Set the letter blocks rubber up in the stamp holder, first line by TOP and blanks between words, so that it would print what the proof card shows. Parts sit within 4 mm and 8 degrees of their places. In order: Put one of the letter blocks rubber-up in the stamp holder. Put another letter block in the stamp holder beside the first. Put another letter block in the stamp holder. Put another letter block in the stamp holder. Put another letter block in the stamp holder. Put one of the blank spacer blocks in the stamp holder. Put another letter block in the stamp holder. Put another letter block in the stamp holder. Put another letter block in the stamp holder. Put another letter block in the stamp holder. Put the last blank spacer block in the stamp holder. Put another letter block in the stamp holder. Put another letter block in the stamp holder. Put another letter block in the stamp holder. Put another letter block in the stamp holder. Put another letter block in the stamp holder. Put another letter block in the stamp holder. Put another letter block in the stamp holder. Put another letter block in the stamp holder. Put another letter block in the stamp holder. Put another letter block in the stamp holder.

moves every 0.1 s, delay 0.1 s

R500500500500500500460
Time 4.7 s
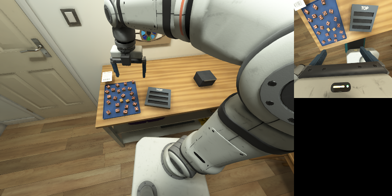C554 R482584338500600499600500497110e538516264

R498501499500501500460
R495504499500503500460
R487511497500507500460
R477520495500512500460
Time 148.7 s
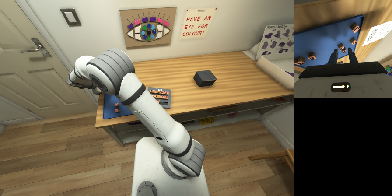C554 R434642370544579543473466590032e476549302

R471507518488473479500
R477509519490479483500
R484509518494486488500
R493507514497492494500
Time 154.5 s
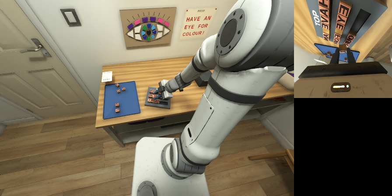C554 R514640351440579515512527404023e542519286

R525504490480519512500
R519506493485513508500
R512506495491508505500
R505505498
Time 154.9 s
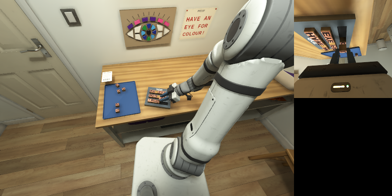C554 R524642348432572512485502401023e549521292

R502504499499501500500
hold
hold
R500500500
hold
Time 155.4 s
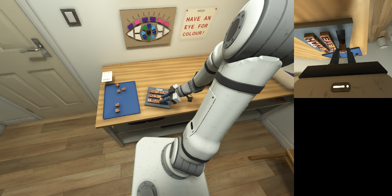C554 R525643347432572512483500401023e550522294

hold
R501501501
R501504501500499500500
R501507501
R500510500
R500512500
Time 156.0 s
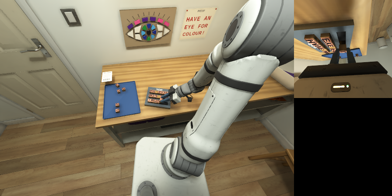C554 R525645348431572511484500401023e551523296

R499512500
R499510500
R499507500500500500510
R499504500500500500509
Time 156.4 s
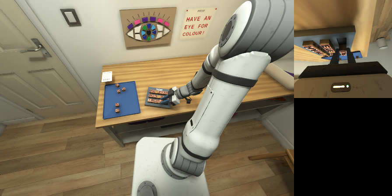C554 R525650348431572511484500401023e552525301

hold
hold
hold
hold
R500492500
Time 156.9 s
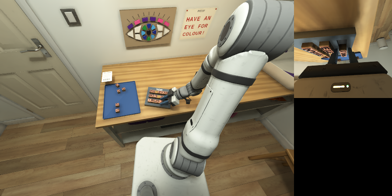C554 R525651348431572511484500401032e552525302

R500485500
R497477500500500499500
R492473502501499498500
R479476507502496494500
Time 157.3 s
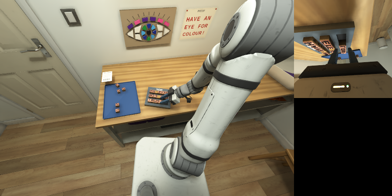C554 R524645348432572511484500401032e550523296

R465483512503494490500
R454492516503493487500
R450497517504493485500
R449499517503492485500
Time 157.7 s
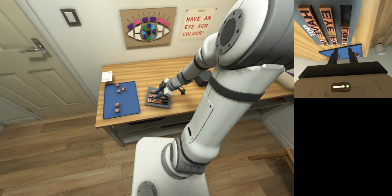C554 R511638352441580509491505400032e541519288

R448499517503491485500
R448500518503491485500
R448500518502491485500
R449500518501491486500
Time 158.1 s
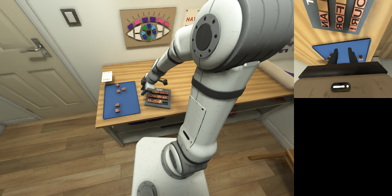C554 R489638359460591506506509401032e531520290

R449500518501491486500
R448501517500490486500
R449501517500490486500
R452505516500492487500
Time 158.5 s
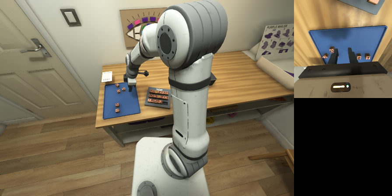C554 R467638367480598503522507403032e517526300

R456510514499493488500
R467514511499495491500
R478515508499498494500
R490511504
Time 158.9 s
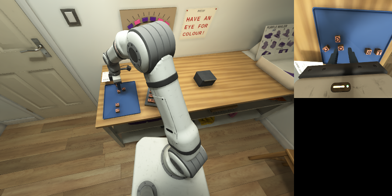C554 R450642373498600500533501406032e502537310

R496509501
hold
hold
hold
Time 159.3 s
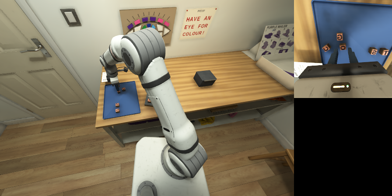C554 R447646374500600500533500406032e498540312

R500509500500499500500
R498518499500498500500
R498521499
R499516500
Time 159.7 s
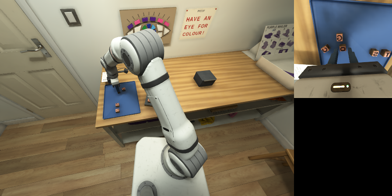C554 R446649374500600500534500406032e497541313

R501510500
hold
hold
R500499500500500500468
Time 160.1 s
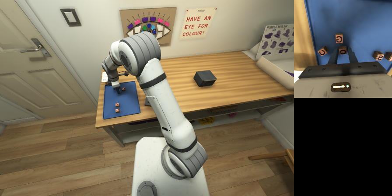C554 R446654374500600500535500406032e496543315

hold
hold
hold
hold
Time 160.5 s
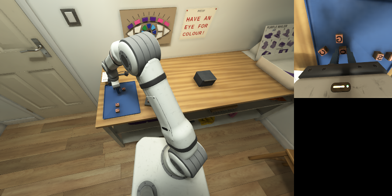C554 R446654374500600500535500406023e496543315

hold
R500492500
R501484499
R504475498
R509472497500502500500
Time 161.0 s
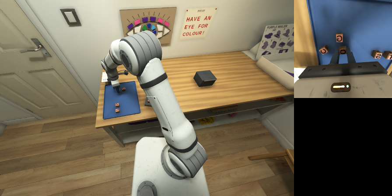C554 R446651374500600500535500406023e497542314

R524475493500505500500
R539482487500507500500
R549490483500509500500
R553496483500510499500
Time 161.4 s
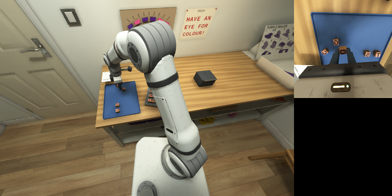C554 R456641371499600500529500404023e505534308

R555500483500511499500
R555500482500511499500
R555500482500510500500
R555500482500510500500
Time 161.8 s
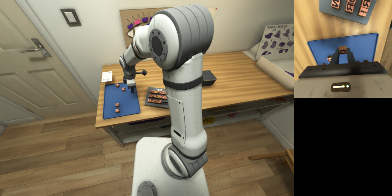C554 R479640363500600500514500401023e517526299

R555500482499511499500
R555499482499511499500
R555500482500510499500
R555500482500510499500
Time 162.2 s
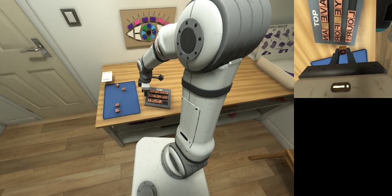C554 R502640356500600500498500400023e528521290

R552503483500509499500
R547505486500507500500
R536507489500505499500
R523508493
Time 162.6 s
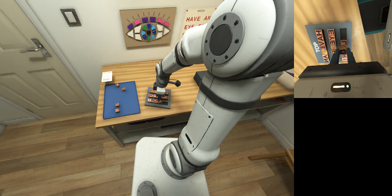C554 R524641348499600500485500401023e536518282

R511507497
R504505500
R501503500500500500500
hold
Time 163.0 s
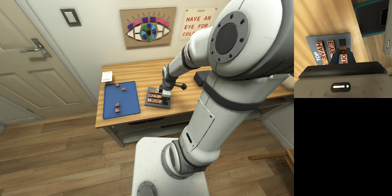C554 R530644347500600500483500401023e537518283

hold
hold
R499507500
R499514500
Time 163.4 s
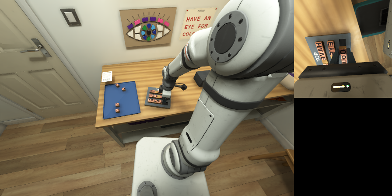C554 R530645347500600500483500401023e537518283

R499516501
R499513501
R499510500
R499508500500500500510
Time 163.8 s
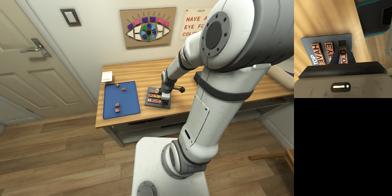C554 R530651347500600500483500401023e536520288

R499506500500500500509
hold
hold
hold
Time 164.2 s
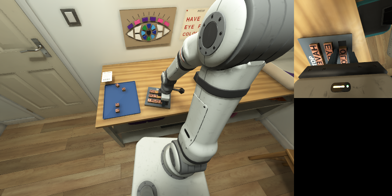C554 R529653347500600500483500401032e536520290

hold
R500495500
R498490500
R493483503500499500500
R486479507499497501500
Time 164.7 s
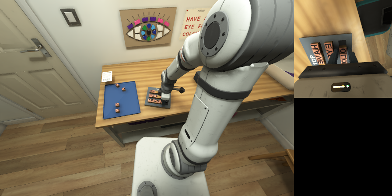C554 R529651347500600500483500401032e536520288

R475479513498493501500
R465483517498489502500
R458490521498487503500
R455496522497485504500
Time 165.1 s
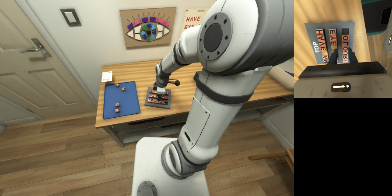C554 R519642352499600498493498400032e534519287

R454500523497484504500
R454500523498485504500
R455500522498485504500
R455500522498485505500
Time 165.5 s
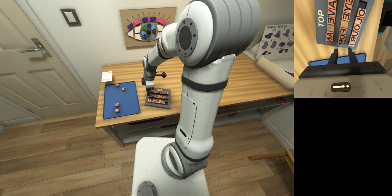C554 R500641361495600494515495401032e527523297

R455500523498485505500
R455500523499485505500
R455500522499484505500
R455500522499485505500
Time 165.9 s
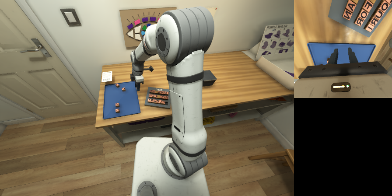C554 R481641371491599489537493407032e518530308

R454500523499485506500
R453501523499485506500
R453503523499485506500
R453506522499485506500
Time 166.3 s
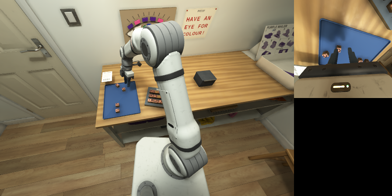C554 R461642380486598485557495418032e509539318

R458508519500488505500
R466508515500491504500
R480506509500494503500
R491504504
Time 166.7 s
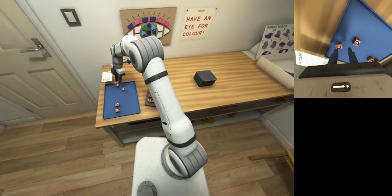C554 R444645388483597481572499430032e500551327

R497502501
hold
hold
hold
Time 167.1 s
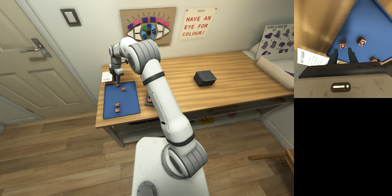C554 R441646390482596480573500432032e498554329

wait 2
R500505499
R500510499
R499513498
R498513498
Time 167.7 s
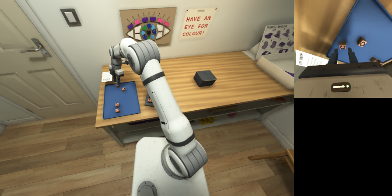C554 R441648389482596480573500432032e498554329

R498511498
R498508498
R499504499
hold
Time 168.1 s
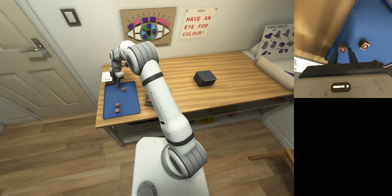C554 R440653388482596480573500432032e497556329

hold
R500500500500500500468
hold
hold
hold
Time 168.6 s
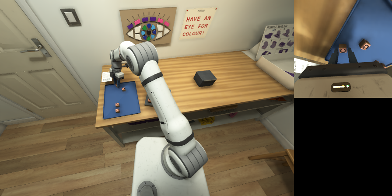C554 R440653388482596480573500432025e496556330

hold
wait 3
R502493500
R504485501
R510477500501498500500
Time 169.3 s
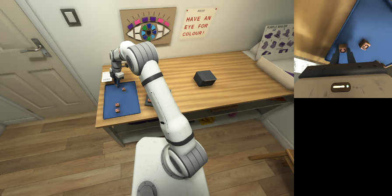C554 R441652388482596480573500432023e497555329

R516474498502494500500
R528476491503485499500
R539481485505477499500
R547490481506472499500
